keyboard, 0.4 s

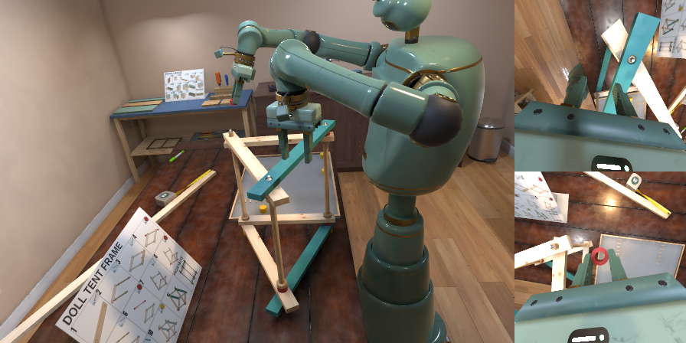R -118 334 1151, -36 93 -9, -23 0 97, 28. L 49 354 707, 0 100 0, -85 0 52, 48. Base. Camera 825, -6 48 88, 99 12 0

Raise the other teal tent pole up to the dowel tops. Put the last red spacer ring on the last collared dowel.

R> x28 B -1 75 -0.1
